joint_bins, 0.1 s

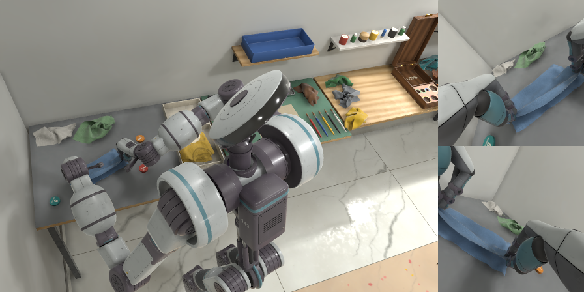R joints 84 17 -108 101 9 -75 101, 648 136 50, 25 3 -97, 96 12 25, 0, tips 21 53 152, 30 65 156, 6 55 151. L joints 21 21 6 111 21 -80 1, 632 364 75, -1 1 -100, -100 0 1, 0, tips 20 -53 153, 29 -63 155, 6 -64 154. Torso joints 524. Base. Camera -381 511 1531, 45 -42 -78, -58 -81 10

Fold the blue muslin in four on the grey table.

132 128 130 126 135 130 124 0 128 128 128 128 128 128 128 128 128 132 130 127 125 133 128 123 0 128 128 128 128 128 128 128 128 128 127 128 128 128
